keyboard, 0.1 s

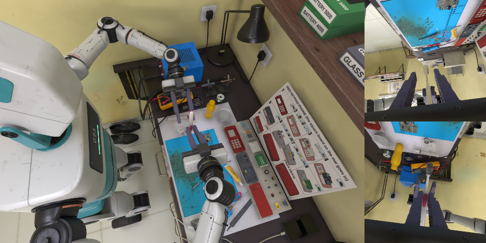R 44 626 278, -23 47 86, -97 0 -26, 14. L 26 677 350, 22 39 -90, 97 1 24, 45. Base. Camera 898, 1 89 45, 100 -2 0

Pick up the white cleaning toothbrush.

R> x6 L> d1 f3 s6 q1
